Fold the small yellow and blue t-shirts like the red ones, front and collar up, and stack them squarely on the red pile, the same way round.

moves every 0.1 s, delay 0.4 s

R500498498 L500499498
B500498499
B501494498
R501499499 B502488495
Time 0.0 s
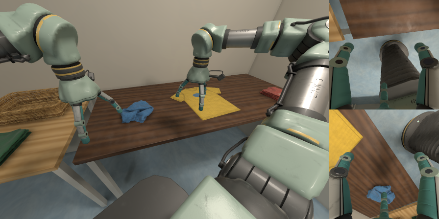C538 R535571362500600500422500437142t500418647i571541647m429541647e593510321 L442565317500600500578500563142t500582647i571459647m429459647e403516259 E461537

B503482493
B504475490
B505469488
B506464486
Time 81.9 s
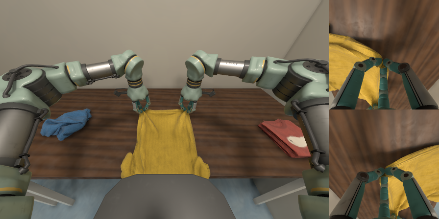C541 R530596361499600510435507424002t500493647i508506646m491506646e588534313 L470596361501600510436493576002t500505647i510493646m493494646e412539315 E500540

R500521524502502500500 L500521524501498500500
R500521524502502500500 L500521524501498500500
R500521524502503500500 L500521523502497500500
R500520523502503500500 L500520523502497499500
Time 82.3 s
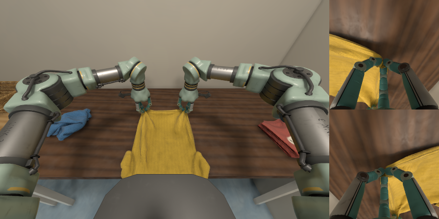C541 R530604370500599511433508426002t500493647i508506646m491506646e583540316 L470604370500599511434492575002t500505647i510493646m493494646e416544317 E500540

R500518521501503501500 L500518521502497499500
R500515518501502501500 L500515519
R500512514501502500500 L500511514502498500500
R500508509 L500507509
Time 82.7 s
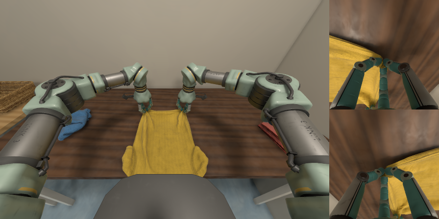C541 R530611378500599512431509428002t500493647i508506646m491506646e578545319 L470612378500599512432491573002t500505647i510493646m493494646e422550319 E500540

R500504505502501500500 L500503504
L500501501
R500499499
hold
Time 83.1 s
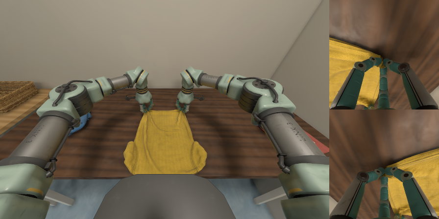C541 R530616384500599513429509430002t500493647i508506646m491506646e573549320 L470616384500599514430490571002t500505647i510493646m493494646e426553320 E500540

hold
hold
hold
hold
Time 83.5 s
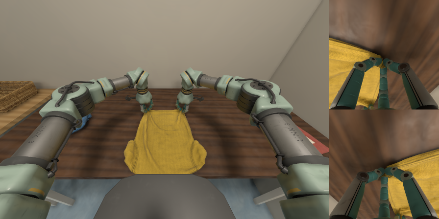C541 R530617385500599515429510430002t500493647i508506646m491506646e573550320 L470617385500599514430490571002t500505647i510493646m493494646e427554321 E500540

R500497498
hold
hold
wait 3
R500501499498501500500 L500500499499499500500
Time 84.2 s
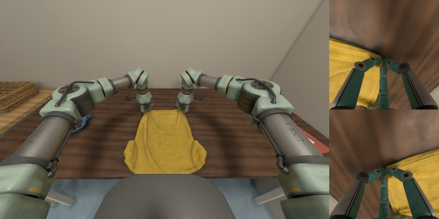C541 R530617385500599515429510430002t500493647i508506646m491506646e573550320 L470617385500599514430490571002t500505647i510493646m493494646e427554321 E500540

R500503500497501500500 L500502500497498500500
R500506500495502500500 L500506501495498500500
R500508501494503500500 L500508501494497500500
R501508501493503500500 L500508501494497500500
R500508500494503500500 L500506501494497500500
R500506500495502500500 L499505500495498500500
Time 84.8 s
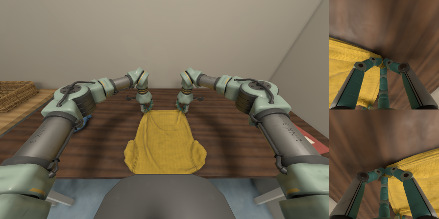C541 R530618385500599511428508431002t500493647i508506646m491506646e571551321 L470618386500599511429492570002t500505647i510493646m493494646e429554321 E500540

R499504499 L500503499496498500500
R500501499498501500500 L500502498498499500500
hold
hold
